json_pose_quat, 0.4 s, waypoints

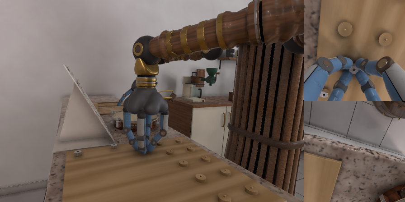R 497 -342 909, 2 3 -100, 45 89 4, 195, tips 0 -137 159, 138 0 162, 0 139 161, -138 0 162. L 674 170 898, 0 0 -100, -85 52 0, 15, tips 0 17 180, 18 0 180, 0 -18 181, -17 0 180. Base. Camera 864 655 1121, -39 -91 -16, -92 39 3
{"right": {"position": [0.497, -0.342, 0.909], "rotation": [0.004, 0.233, 0.972, 0.018], "gripper": 0.195, "thumb": [0.000, -0.137, 0.159], "index": [0.138, 0.000, 0.162], "middle": [0.000, 0.139, 0.161], "ring": [-0.138, 0.000, 0.162]}, "left": {"position": [0.674, 0.170, 0.898], "rotation": [0.000, -0.490, 0.872, -0.001], "gripper": 0.015, "thumb": [0.000, 0.017, 0.180], "index": [0.018, 0.000, 0.180], "middle": [0.000, -0.018, 0.181], "ring": [-0.017, 0.000, 0.180]}, "base": [0.000, 0.000, 0.000]}

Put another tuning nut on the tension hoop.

{"right": {"position": [0.496, -0.343, 0.906], "rotation": [-0.002, 0.234, 0.972, 0.000], "thumb": [0.000, -0.138, 0.159], "index": [0.139, 0.000, 0.162], "middle": [0.000, 0.131, 0.166]}, "left": {"position": [0.673, 0.170, 0.903], "rotation": [0.000, -0.496, 0.868, -0.001], "gripper": 0.000, "thumb": [0.000, 0.011, 0.176], "index": [0.008, 0.000, 0.174], "middle": [0.000, -0.007, 0.174], "ring": [-0.007, 0.000, 0.173]}}
